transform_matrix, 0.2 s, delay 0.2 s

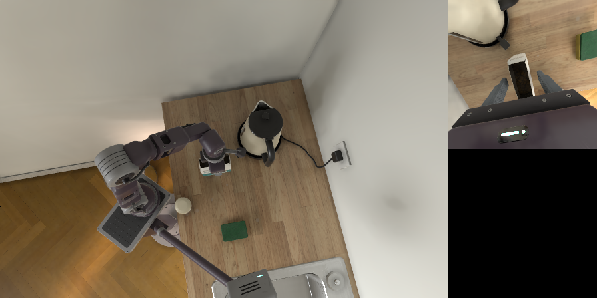R 370 -153 153, 0 0 -100, -71 -70 0, 75. Camera 243 -287 1127, 18 14 -97, 57 -82 -1
matrix: 0.703 -0.711 -0.003 0.370 -0.711 -0.703 0.002 -0.153 -0.004 0.001 -1.000 0.153; gripper: 0.075

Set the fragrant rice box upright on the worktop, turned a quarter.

matrix: 0.700 -0.714 0.001 0.369 -0.714 -0.700 -0.001 -0.154 0.001 0.000 -1.000 0.109
